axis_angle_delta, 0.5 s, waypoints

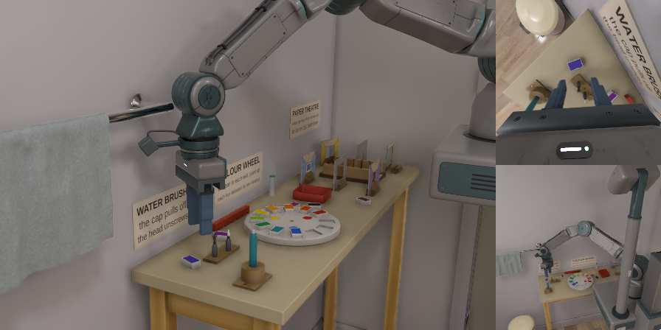R 507 457 75, 0 -1 -100, 82 -57 1, 43. Base. Camera 30 1188 402, 45 -86 -25, -88 -47 1

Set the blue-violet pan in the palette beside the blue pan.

position: -0.3 0.4 -0.2; rotation: 0.75 -0.48 0.45 8.1
base: 0.0 0.0 0.2
